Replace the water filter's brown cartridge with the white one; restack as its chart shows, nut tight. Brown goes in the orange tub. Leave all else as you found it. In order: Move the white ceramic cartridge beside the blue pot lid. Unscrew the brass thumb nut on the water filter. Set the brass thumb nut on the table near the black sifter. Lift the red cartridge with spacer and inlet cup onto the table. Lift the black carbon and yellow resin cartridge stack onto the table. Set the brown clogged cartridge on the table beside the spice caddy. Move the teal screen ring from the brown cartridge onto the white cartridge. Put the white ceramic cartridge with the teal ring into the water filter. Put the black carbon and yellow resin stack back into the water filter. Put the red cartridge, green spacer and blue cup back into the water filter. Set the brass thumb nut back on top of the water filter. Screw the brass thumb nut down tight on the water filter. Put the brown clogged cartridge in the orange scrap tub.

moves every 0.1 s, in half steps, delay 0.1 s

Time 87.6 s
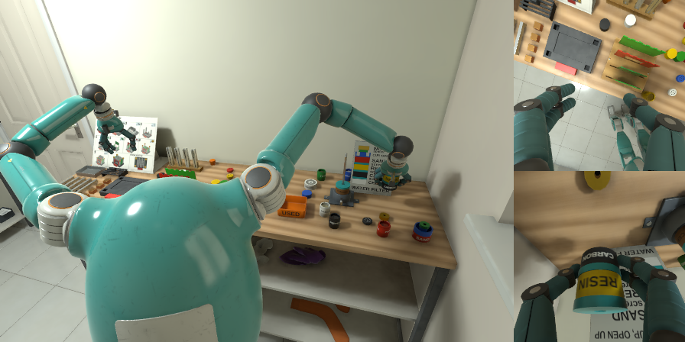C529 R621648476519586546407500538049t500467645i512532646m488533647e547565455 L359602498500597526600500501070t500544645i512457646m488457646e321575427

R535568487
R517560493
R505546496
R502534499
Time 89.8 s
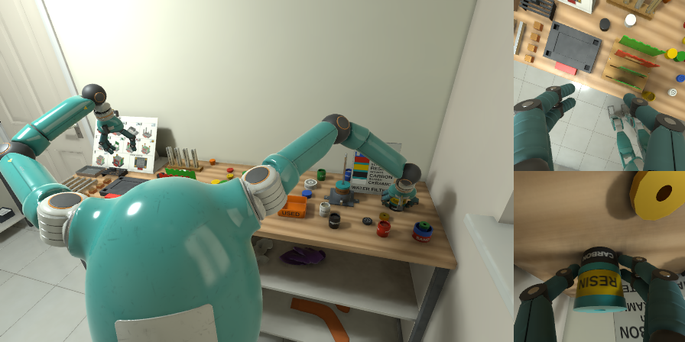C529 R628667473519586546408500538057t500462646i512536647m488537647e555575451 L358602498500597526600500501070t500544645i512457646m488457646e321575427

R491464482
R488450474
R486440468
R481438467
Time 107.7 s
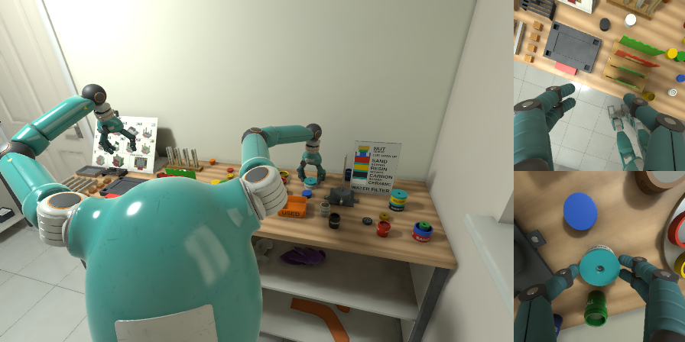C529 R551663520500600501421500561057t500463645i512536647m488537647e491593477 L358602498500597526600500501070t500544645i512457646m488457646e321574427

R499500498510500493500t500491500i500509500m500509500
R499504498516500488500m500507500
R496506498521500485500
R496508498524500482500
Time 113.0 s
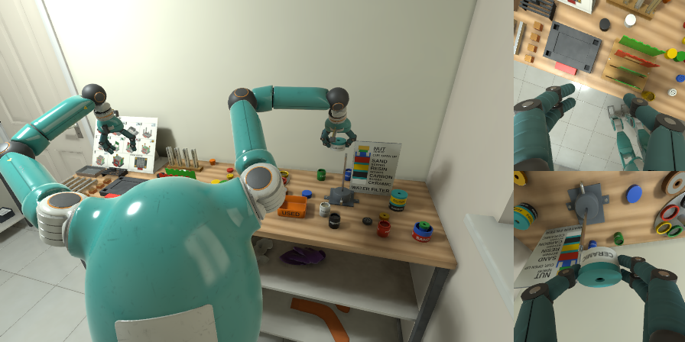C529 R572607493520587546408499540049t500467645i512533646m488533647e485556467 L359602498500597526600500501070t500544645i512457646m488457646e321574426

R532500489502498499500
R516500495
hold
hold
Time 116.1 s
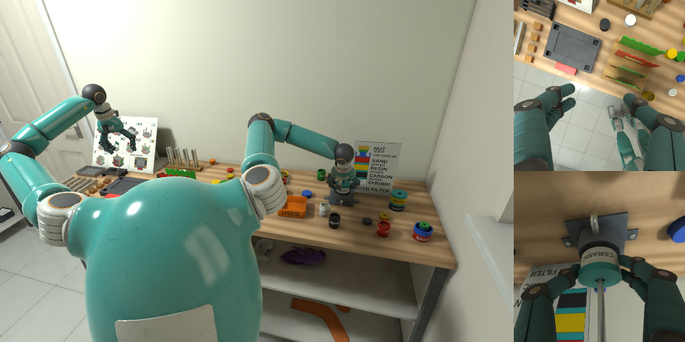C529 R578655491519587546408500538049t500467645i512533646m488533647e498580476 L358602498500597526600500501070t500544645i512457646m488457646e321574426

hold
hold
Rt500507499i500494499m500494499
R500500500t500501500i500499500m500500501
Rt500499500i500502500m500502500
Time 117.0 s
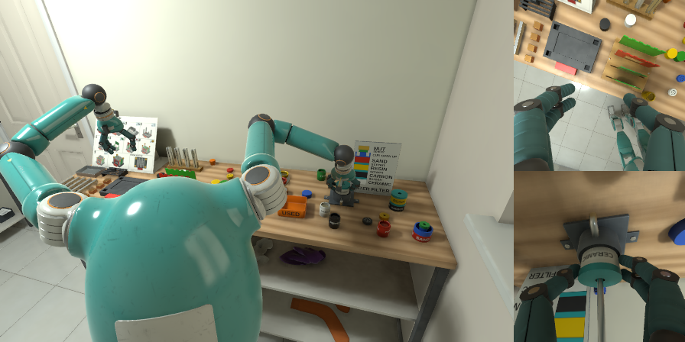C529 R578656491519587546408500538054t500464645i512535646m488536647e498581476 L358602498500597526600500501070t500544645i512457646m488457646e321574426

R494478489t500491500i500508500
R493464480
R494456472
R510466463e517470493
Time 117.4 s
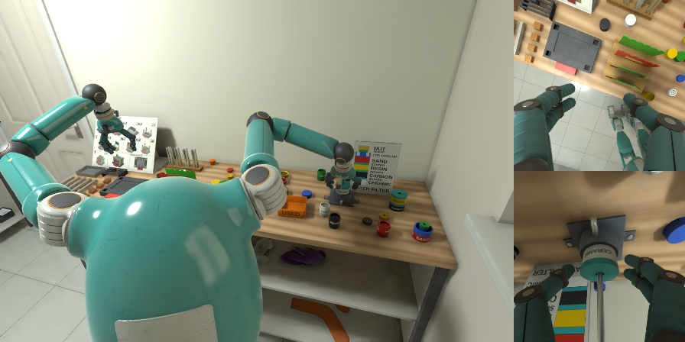C529 R577651488519587546408500538073t500454645i512544647m488544647e497578476 L358602498500597526600500501070t500544645i512457646m488457646e321574426

R531480457
R554492445
R569500439
R584502438
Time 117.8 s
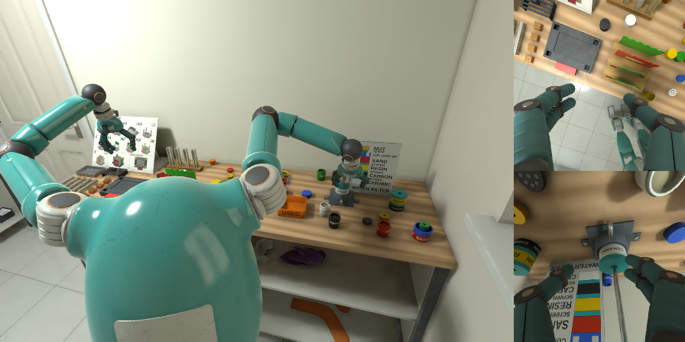C529 R583646479519587546408499538074t500454645i512545647m488545647e505574474 L358602498500597526600500501070t500544645i512457646m488457646e321574426

R591502445
R597504460500500497500
R599504476
R599504489
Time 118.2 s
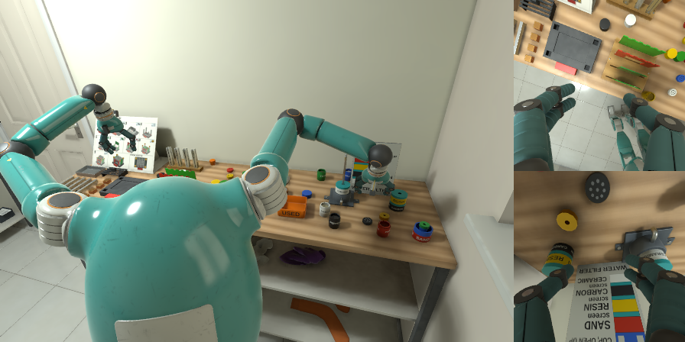C529 R602647468519587546408500538074t500454645i512545647m488545647e526577470 L358602498500597526600500501070t500544645i512457646m488457646e321574426

R592502494500500500500
R573500498
R552500499
R526500501
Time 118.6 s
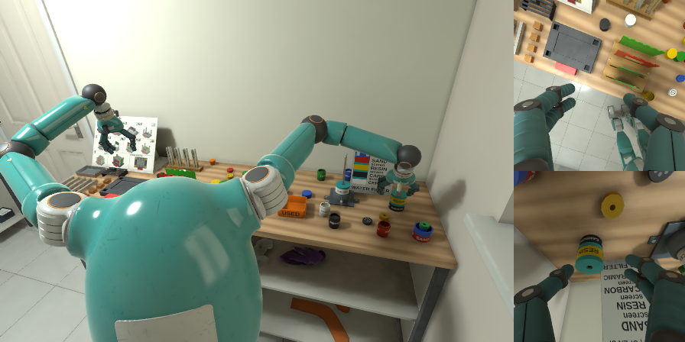C529 R623648467518587546407500538074t500454645i512545647m488545647e544581462 L359602498500597526600500501070t500544645i512457646m488457646e321574426

hold
hold
hold
hold
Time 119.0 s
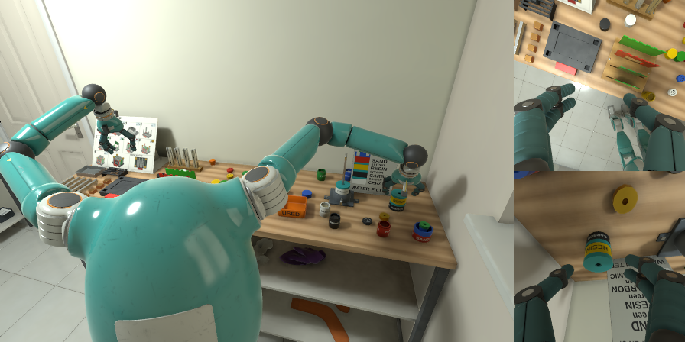C529 R625648466519587546408500538074t500454645i512545647m488545647e545581461 L358602498500597526600500501070t500544645i512457646m488457646e321574426

hold
hold
R502522503
R505544506
R508556511
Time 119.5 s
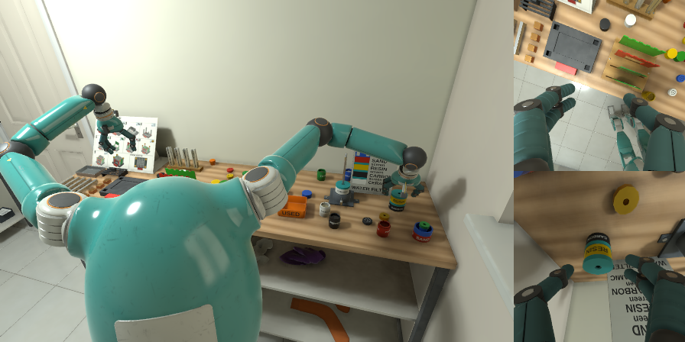C529 R625651467519587546407500538074t500454645i512545647m488545647e545582461 L358602498500597526600500501070t500544645i512457646m488457646e321574426

R510558517
R511556522
R509550523
R507538520
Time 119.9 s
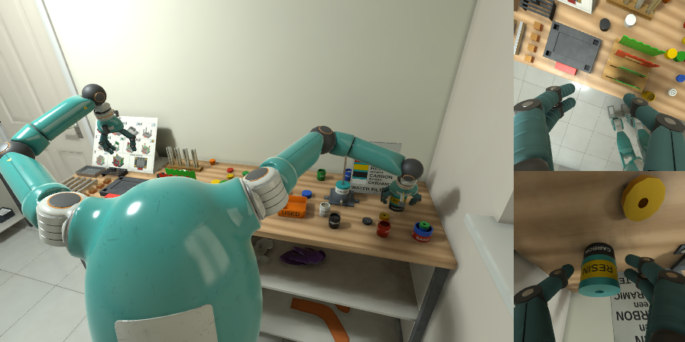C529 R627664472519587546407500538074t500454645i512545647m488545647e548590460 L358602498500597526600500501070t500544645i512457646m488457646e321574426

R505526514
R503512508
hold
R500500500
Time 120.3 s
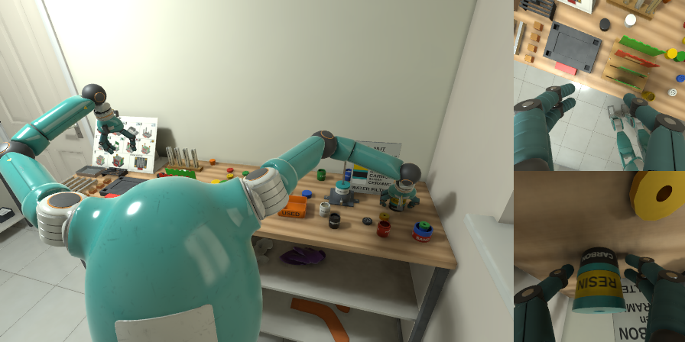C529 R628668474519587546407500538074t500454645i512545647m488545647e548592460 L358602498500597526600500501070t500544645i512457646m488457646e321574426

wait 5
Rt500505500i500495500m500495500
R502498499
Rt500505500i500495500
R500500500t500505500i500495500m500495500
Rt500505500i500495500m500495500
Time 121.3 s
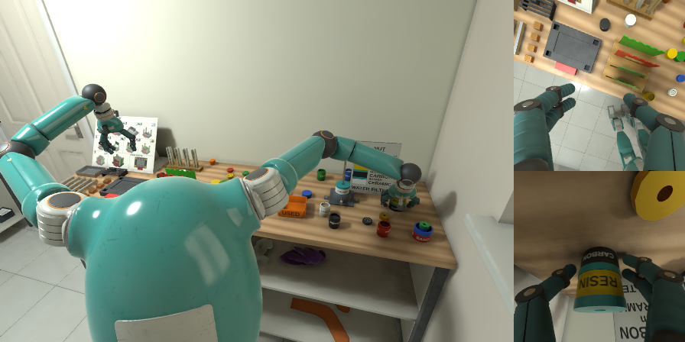C529 R628667473519587546407500538066t500458645i512541647m488541647e548592460 L358602498500597526600500501070t500544645i512457646m488457646e321574426

Rt500505500i500495500m500495500
Rt500505500i500495500m500495500
Rt500505500i500495500m500495500
Rt500505500i500495500m500495500
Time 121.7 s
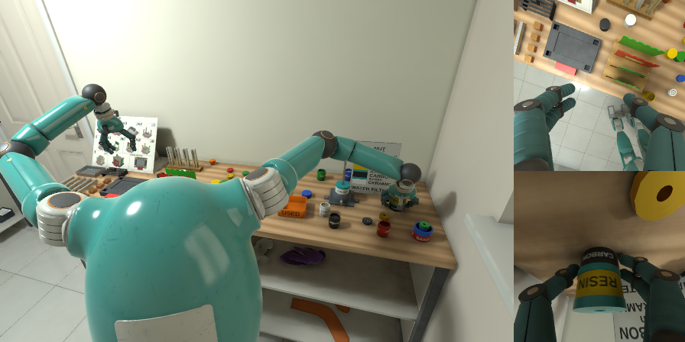C529 R628668473519587546407500538054t500464646i512535647m488535647e548592460 L358602498500597526600500501070t500544645i512457646m488457646e321574426

Rt500499500i500495500m500499500
Rt500501500i500499500m500499500
Rt500507499i500496499m500495499
Rt500513497i500493498m500491498
Rt500515497i500491498m500489498
Ri500491498
Rt500514497i500490498m500489498
R500498500
R500484500
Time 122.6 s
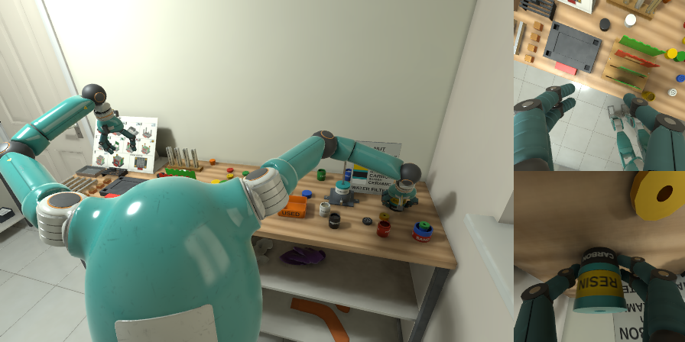C529 R628668473519587546407500538049t500467645i512532646m488533647e548592460 L358602498500597526600500501070t500544645i512457646m488457646e321574426

R497468500
R486452501
R472438503
R456426505
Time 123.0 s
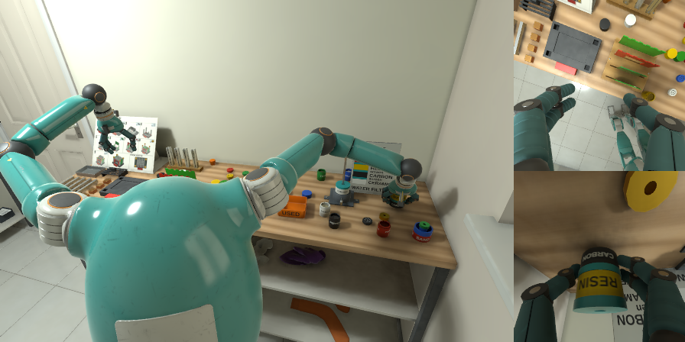C529 R627662473519587546408500538049t500467645i512532646m488533647e546589461 L359602498500597526600500501070t500544645i512457646m488457646e321574426

R443420507
R436416508
R435416506
R435416506
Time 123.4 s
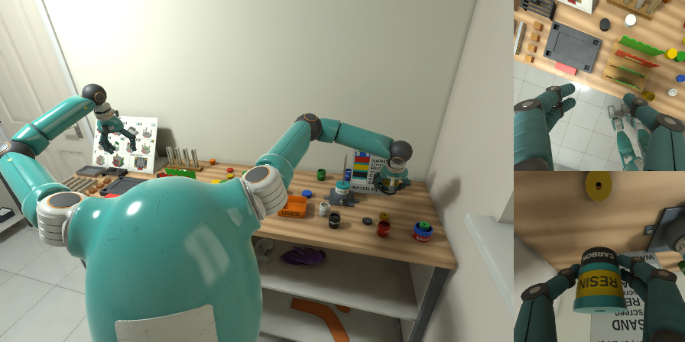C529 R614643475519587546408500538049t500467645i512532646m488533647e531575468 L358602498500597526600500501070t500544645i512457646m488457646e321574426

R435414506
R435414506
R436414508
R434418512
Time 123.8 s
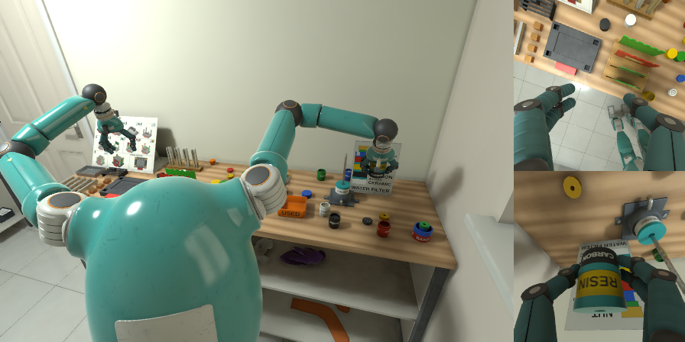C529 R602626476520586546408500538049t500467645i512532646m488533647e520567470 L358602498500597526600500501070t500544645i512457646m488457646e321574426

R433422517
R439438528
R446458538
R453480547
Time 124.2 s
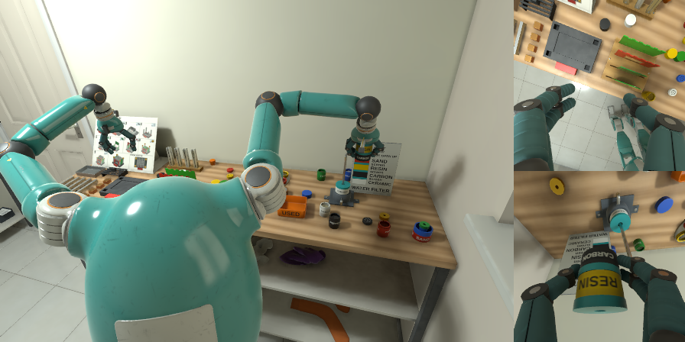C529 R586609480520586546408500538049t500467645i512532646m488533647e501560470 L358602498500597526600500501070t500544645i512457646m488457646e321574426

R460492550
R471498541
R480498530
R490500517
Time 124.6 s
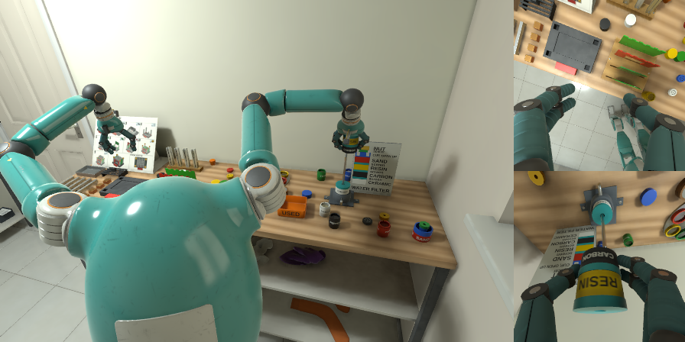C529 R579607489519587546408500538049t500467645i512532646m488533647e494561471 L358602498500597526600500501070t500544645i512457646m488457646e321574426

hold
hold
hold
hold
hold
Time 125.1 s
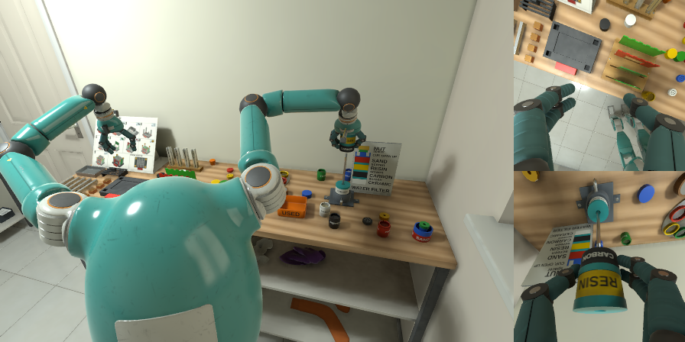C529 R578608491519587546408500538049t500467645i512532646m488533647e493562471 L358602498500597526600500501070t500544645i512457646m488457646e321574426

hold
R500510497
R500520497
R500524497
R500522500
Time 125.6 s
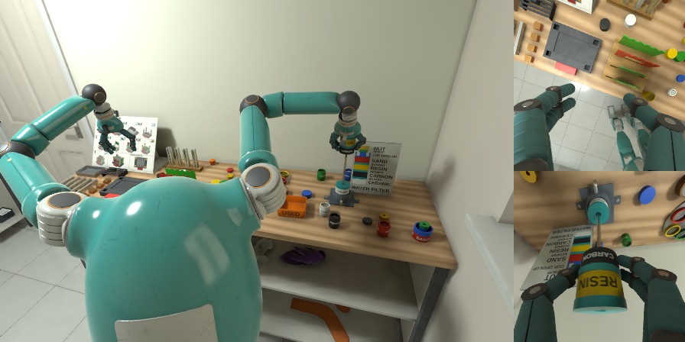C529 R578611490519587546408500538049t500467645i512532646m488533647e493563471 L358602498500597526600500501070t500544645i512457646m488457646e321574426

R500520500
R500522500
R500524500
R500526500
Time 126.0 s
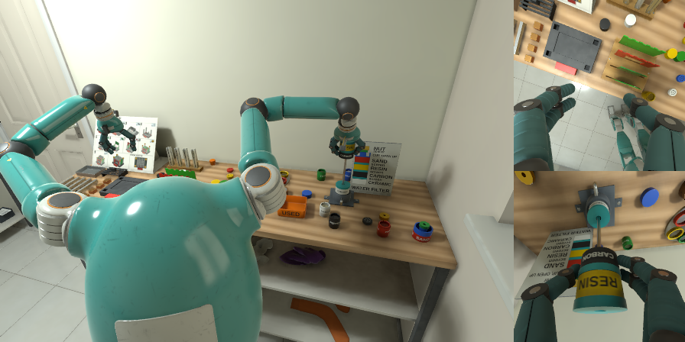C529 R578615490519587546408500538049t500467645i512532646m488533647e493565472 L358602498500597526600500501070t500544645i512457646m488457646e321574426

R499528498
R499528498
R500528500
R502528499
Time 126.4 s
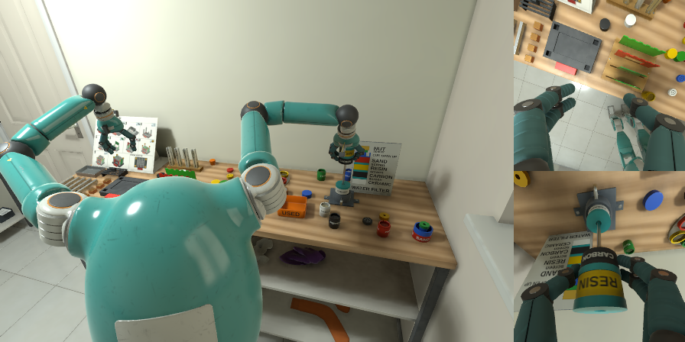C529 R578621491519587546408500538049t500467645i512532646m488533647e493568473 L358602498500597526600500501070t500544645i512457646m488457646e321574426

R500526497
R499526498
R500528500
R500528500
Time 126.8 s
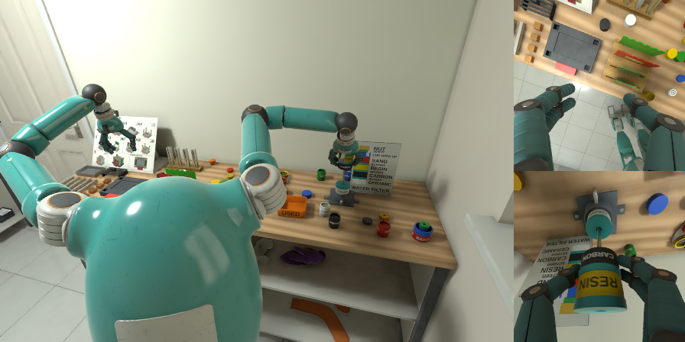C529 R578627490519587546408500538049t500467645i512532646m488533647e494572474 L358602498500597526600500501070t500544645i512457646m488457646e321574426

R500534500
R500540500
R500552500e506522505
R499558498
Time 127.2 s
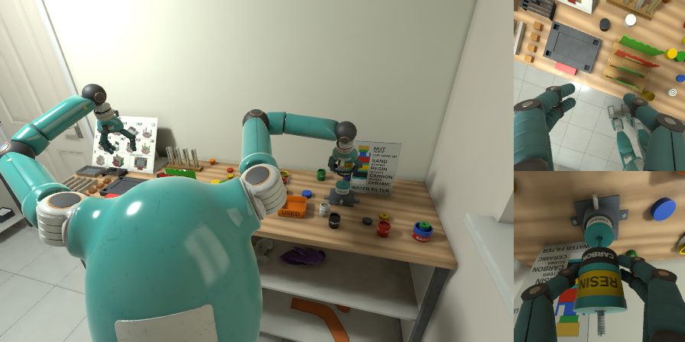C529 R578637491519587546408500538049t500467645i512532646m488533647e494577475 L358602498500597526600500501070t500544645i512457646m488457646e321574426

R499550498
R500534500
R500522500
R500516500
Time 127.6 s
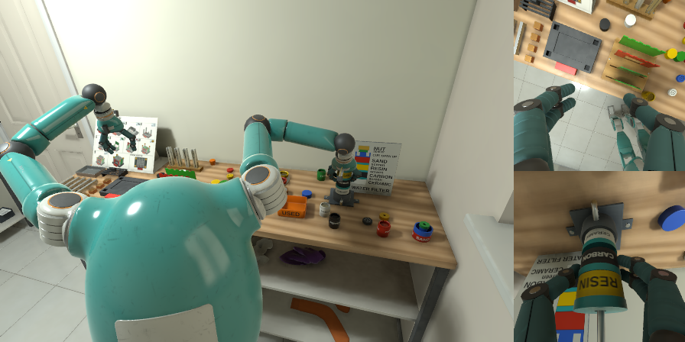C529 R578645491519587546408500538049t500467645i512532646m488533647e495581476 L358602498500597526600500501070t500544645i512457646m488457646e321574426

R498508501
hold
R499500498
hold
hold
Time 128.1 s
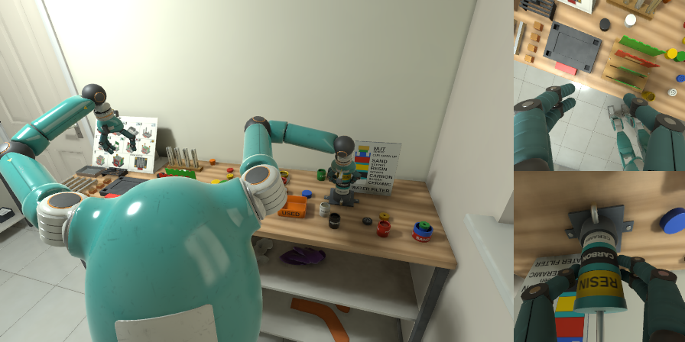C529 R578647491519587546408500538049t500467645i512532646m488533647e495583476 L358602498500597526600500501070t500544645i512457646m488457646e321574426

hold
R500502500
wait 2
Rt500510498i500492499m500491498
Rt500504500i500497500m500497500
R500500500t500499500i500501500m500501500
Rt500498500i500502500m500502500
Rt500497500i500504500m500503500
R500500500t500496500i500504500m500504500
R498490494t500489500i500511500m500510500
R495476486t500491500
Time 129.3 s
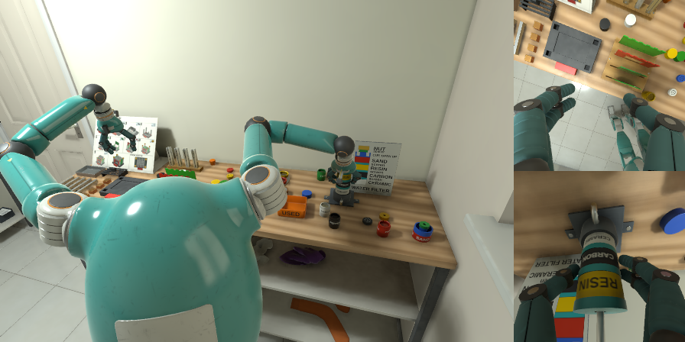C529 R578647490519587546408500538060t500461646i512537646m488538647e495582476 L358602498500597526600500501070t500544645i512457646m488457646e321574426

R489458478
R486444471
R488436467
R491440464
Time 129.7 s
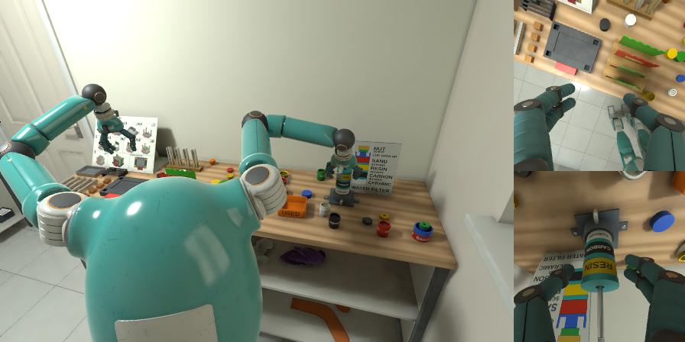C529 R576637485519586546408500538073t500454646i512544646m488544647e493578475 L358602498500597526600500501070t500544645i512457646m488457646e321574426

R507460462497500502500
R525484459492500503500
R549508452486500505500
R567524443483500507500
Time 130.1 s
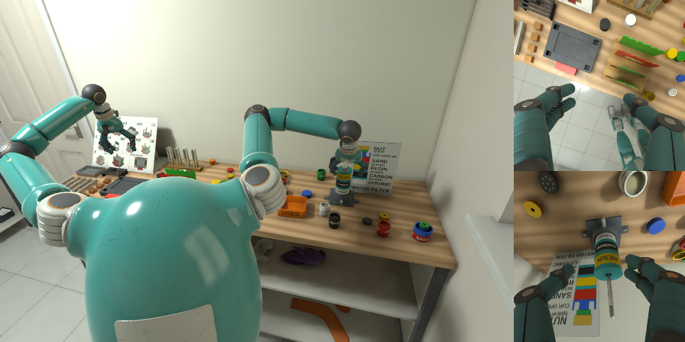C529 R580631475517589542408500538073t500454646i512545646m488545647e500572474 L358602498500597526600500501070t500544645i512457646m488457646e321574426

R578530437482500509500
R580532433480500507500
R580532433480500507500
R578532435480500507500
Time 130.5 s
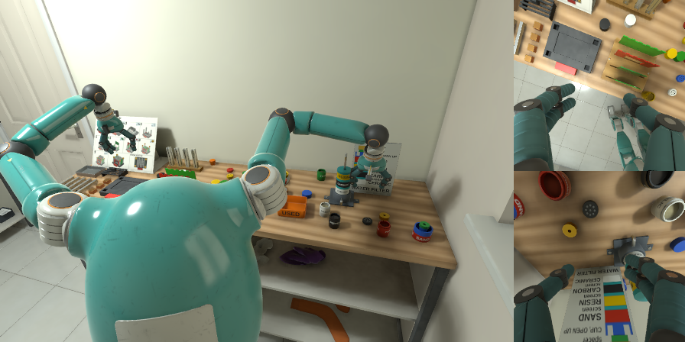C529 R597638461512595529407500538073t500454646i512545646m488545647e521577472 L358602498500597526600500501070t500544645i512457646m488457646e321574426

R580530433480500507500
R580530433480500507500
R580532433483502507500
R578532435482502506500
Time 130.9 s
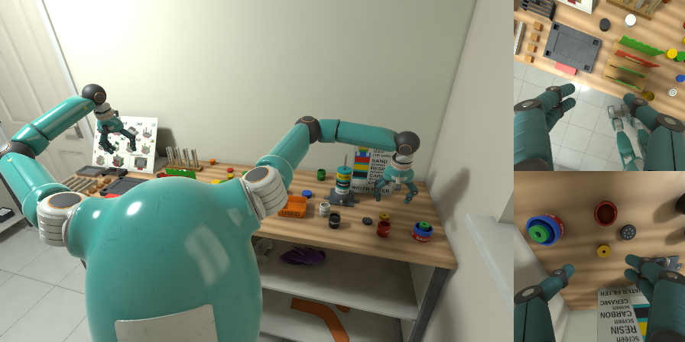C529 R612644449506598516407499538073t500454646i512545646m488545647e537582466 L358602498500597526600500501070t500544645i512457646m488457646e321574426

R577530436482500506500
R572526442482500506500
R556520454486500505500
R539514469491500502500
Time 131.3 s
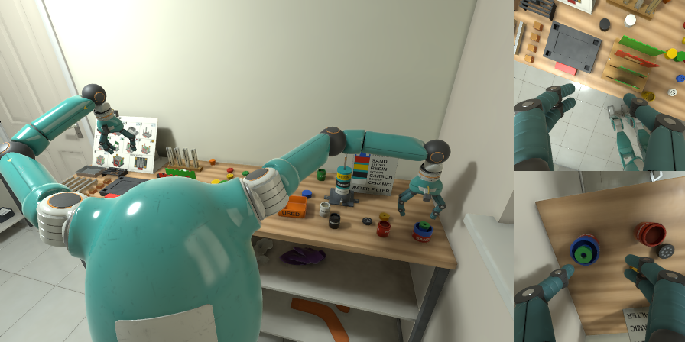C529 R629651434500600502408499538073t500454646i512545646m488545647e557589452 L359602498500597526600500501070t500544645i512457646m488457646e321574426

R520508483496500501500
hold
hold
hold
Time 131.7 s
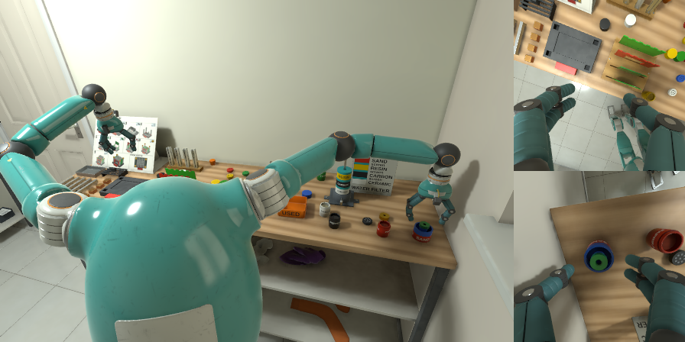C529 R631652432500600500408499538073t500454646i512545646m488545647e560590449 L358602498500597526600500501070t500544645i512457646m488457646e321574426

hold
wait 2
R501516502
R504534502
R503546500
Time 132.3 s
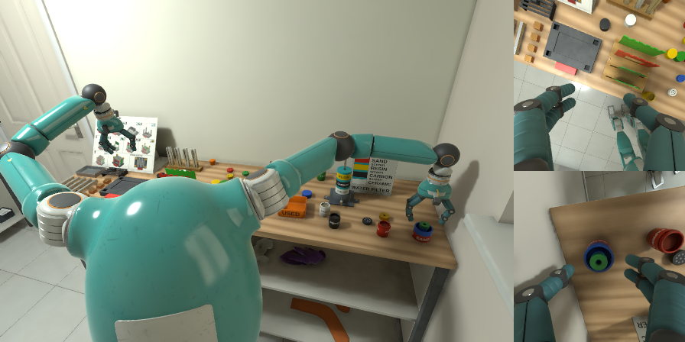C529 R631653432500600500408500538073t500454646i512545646m488545647e559590449 L358602498500597526600500501070t500544645i512457646m488457646e321574426

R503548500
R500546500
R500540500
R500532500
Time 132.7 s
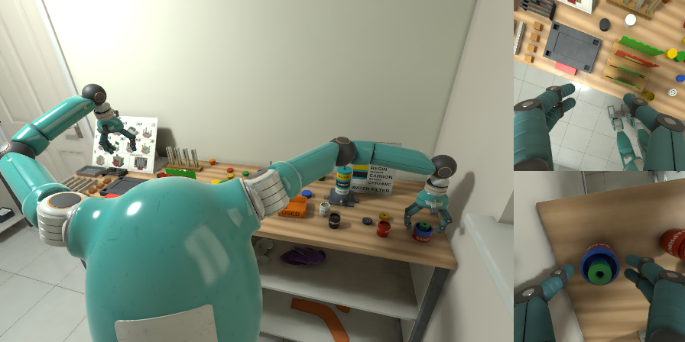C529 R632664432500600500408499538073t500454646i512545646m488545647e560596448 L358602498500597526600500501070t500544645i512457646m488457646e321574426

R500522500
R500510500
R500504500
hold
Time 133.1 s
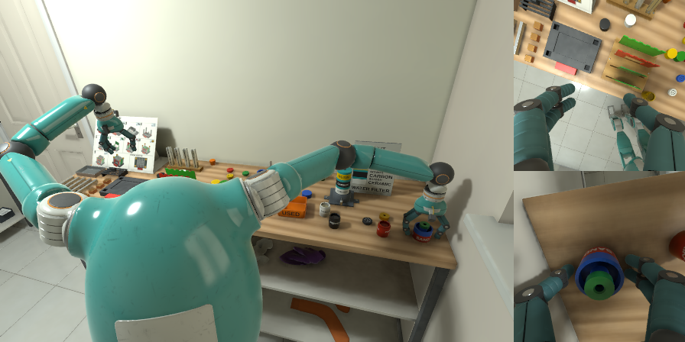C529 R632668432500600500407500538073t500454646i512545646m488545647e561597448 L358602498500597526600500501070t500544645i512457646m488457646e321574426

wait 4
Rt500505500i500495500m500495500
R499500498
Ri500495500
Rt500505500i500495500m500495500
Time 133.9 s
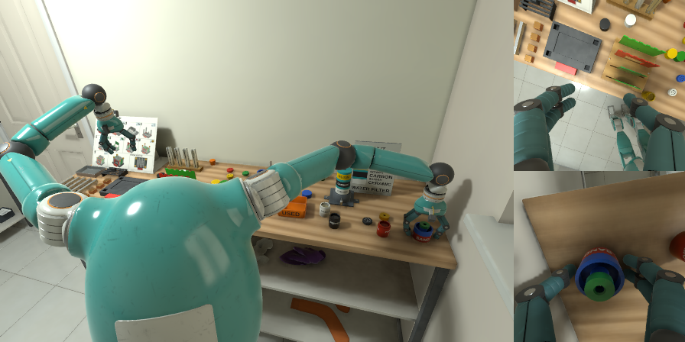C529 R632668432500600500407500538065t500459646i512541646m488541647e560597448 L358602498500597526600500501070t500544645i512457646m488457646e321574426

Rt500505500i500495500m500495500
Rt500505500i500495500m500495500
Rt500505500i500495500m500495500
Rt500505500i500495500m500495500
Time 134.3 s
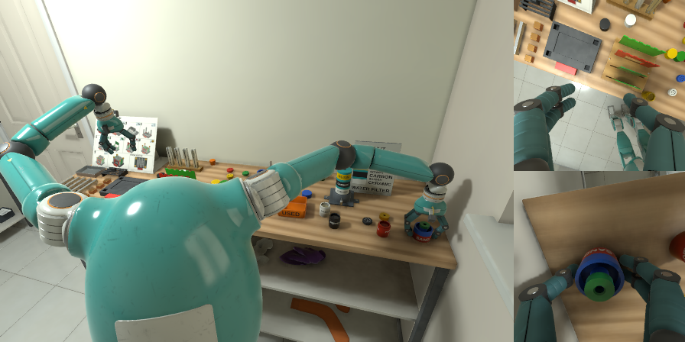C529 R632668432500600500407500538056t500463646i512536646m488536647e560597448 L358602498500597526600500501070t500544645i512457646m488457646e321574426

Rt500505500i500495500m500495500
Rt500501500i500495500m500499500
Rt500504499i500498500m500497499
Rt500511498i500493499m500492499
Rt500518495i500489497m500487497
Rt500519495i500487497m500486497
Rt500519495i500486497m500485497
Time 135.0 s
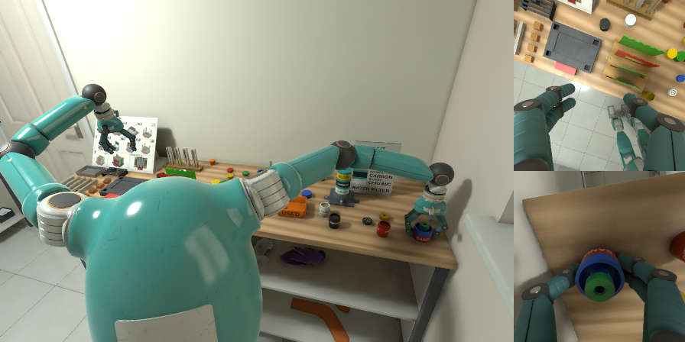C529 R632668432500600500408500538048t500467645i512532646m488533647e560597448 L358602498500597526600500501070t500544645i512457646m488457646e321574426

hold
R500496500
R497484500
R497468502
R490456513
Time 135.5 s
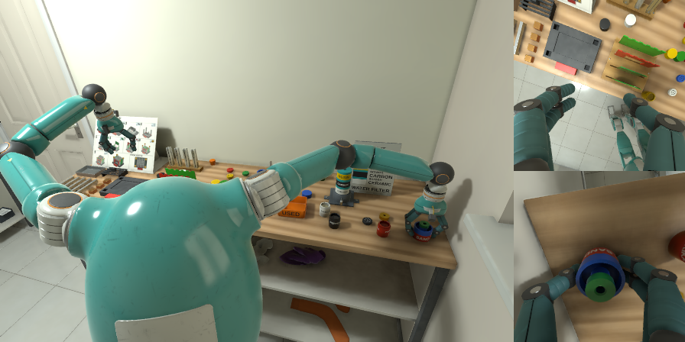C529 R632667432500600500408500538048t500468645i512532646m488533647e560597449 L359602498500597526600500501070t500544645i512457646m488457646e321574426

R478448524
R463440540
R455434553
R448430561
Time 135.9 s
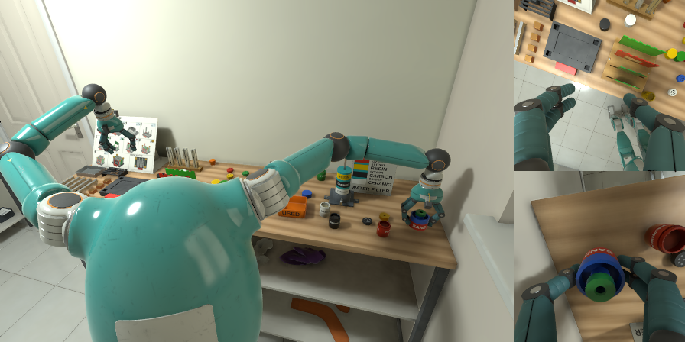C529 R627656437500600500408500538048t500468645i512532646m488533647e555591454 L359602498500597526600500501070t500544645i512457646m488457646e321574426

R445428560
R445426563
R445426563
R445426563
